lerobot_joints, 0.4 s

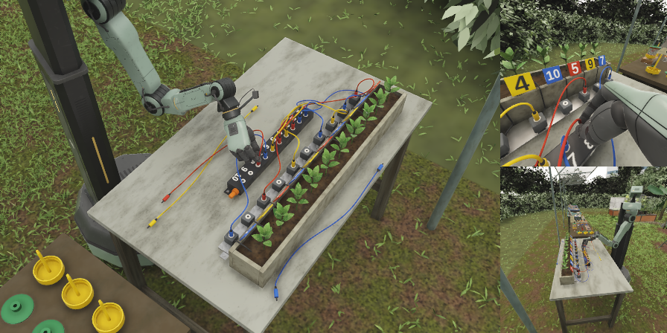R joints 63 18 110 -24 -87 70, 309 -581 881, 38 -33 -86, -65 -76 0, 0, tips 20 45 148, 22 65 150, 8 53 85, -13 48 75. Torso joints 552. Base. Camera -380 -1541 2270, 36 52 -77, 83 -56 0
{"j1.pos": 62.5, "j2.pos": 17.7, "j3.pos": 110.2, "j4.pos": -24.1, "j5.pos": -87.3, "j6.pos": 70.3, "grip.pos": 0, "thumb_x.pos": 19.9, "thumb_y.pos": 45.0, "thumb_z.pos": 148.0, "index_x.pos": 22.0, "index_y.pos": 65.4, "index_z.pos": 149.6, "middle_x.pos": 7.8, "middle_y.pos": 52.6, "middle_z.pos": 84.6, "ring_x.pos": -13.2, "ring_y.pos": 48.3, "ring_z.pos": 74.7, "t1.pos": 551.9, "forward.pos": 0.0, "left.pos": 0.0, "turn_left.pos": 0.0}

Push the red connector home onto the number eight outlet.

{"j1.pos": 62.5, "j2.pos": 16.9, "j3.pos": 109.3, "j4.pos": -24.1, "j5.pos": -85.8, "j6.pos": 71.0, "grip.pos": 0, "thumb_x.pos": 21.0, "thumb_y.pos": 54.5, "thumb_z.pos": 145.0, "index_x.pos": 24.0, "index_y.pos": 54.8, "index_z.pos": 146.1, "middle_x.pos": 7.9, "middle_y.pos": 52.6, "middle_z.pos": 79.2, "ring_x.pos": -13.2, "ring_y.pos": 49.3, "ring_z.pos": 70.7, "t1.pos": 551.7, "forward.pos": 0.1, "left.pos": 0.0, "turn_left.pos": 0.0}
